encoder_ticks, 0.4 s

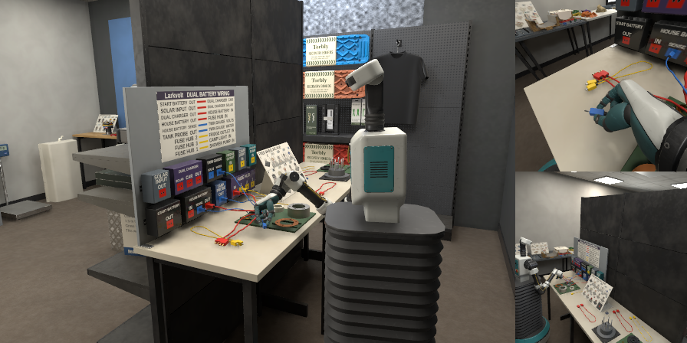R joints 6 10 129 47 -91 21, 417 -107 911, -15 60 -78, 97 24 -1, 1, tips 13 36 124, 16 59 126, 7 45 63, -10 42 56, -22 41 51. Torso joints 335. Base. Camera 115 1338 1453, 21 -95 -21, -98 -21 -2
2121,2163,3510,2581,1018,2290,1,13,36,124,16,59,126,7,45,63,-10,42,56,-22,41,51,335,0,0,2048

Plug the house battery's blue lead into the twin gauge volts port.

2252,2172,3514,2594,937,2441,0,16,48,120,18,47,121,7,45,63,-10,42,56,-21,41,51,335,0,0,2048
